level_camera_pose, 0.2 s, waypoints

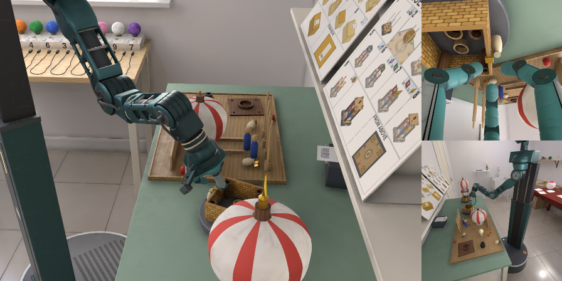R 13 719 935, 22 88 42, -56 -24 79, 30, tips 0 -23 152, 20 12 153, -20 12 152. Base. Camera 838, 0 54 84, 100 -1 0
R503680484522588542444476579030t500500500i500500500m500500500 B500500500

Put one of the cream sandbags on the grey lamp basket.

R504682483520587544440475576030t500499501i501500500m500500501
